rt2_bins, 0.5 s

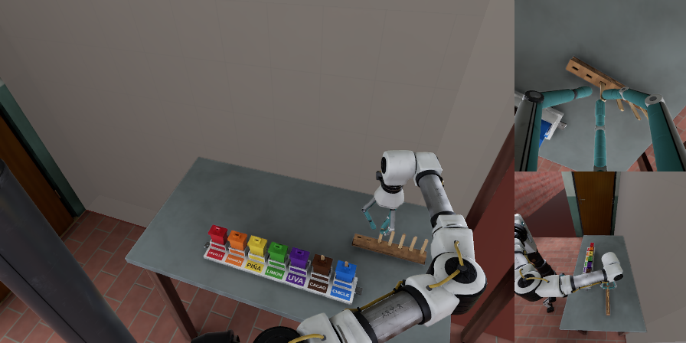R 519 -578 122, 0 0 -100, -42 -91 0, 15, tips 0 -21 200, 9 5 199, -8 5 199. Base. Camera -189 -214 1131, 71 2 -70, -6 -99 -8

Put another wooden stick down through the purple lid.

0 128 128 128 128 128 128 247 128 128 128 120 124 125 136 125 125 128 128 128
